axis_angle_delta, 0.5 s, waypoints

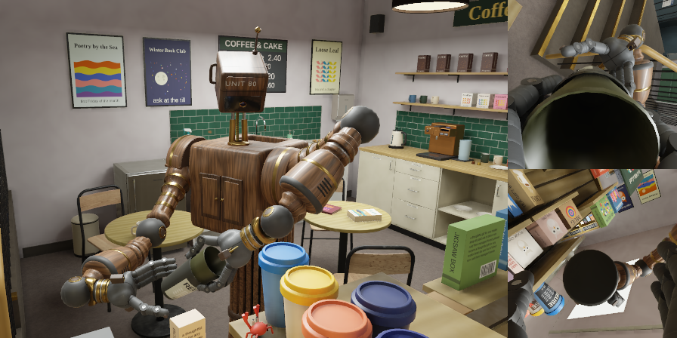R 562 147 1190, -55 83 6, -74 -52 41, 124, tips 0 -71 146, 23 72 147, 0 70 147, -23 70 147. L 537 240 1260, 34 -73 -60, -3 -64 77, 71, tips 0 43 145, 23 -38 146, 0 -46 146, -23 -40 146. Camera 1221 856 1726, -81 -54 -22, -56 83 1

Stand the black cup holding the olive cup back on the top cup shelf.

right position: -0.1 0.0 0.0; gripper: 12.6; thumb: 0.0 -0.5 -0.1; index: 0.0 0.3 0.0; middle: 0.0 0.4 0.0; ring: 0.0 0.4 0.0
left position: -0.7 9.5 5.7; rotation: 0.65 0.76 -0.08 2.9; gripper: 5.6; thumb: 0.0 -2.5 -0.5; index: 0.0 1.4 -0.2; middle: 0.0 1.5 -0.1; ring: 0.0 1.6 -0.2
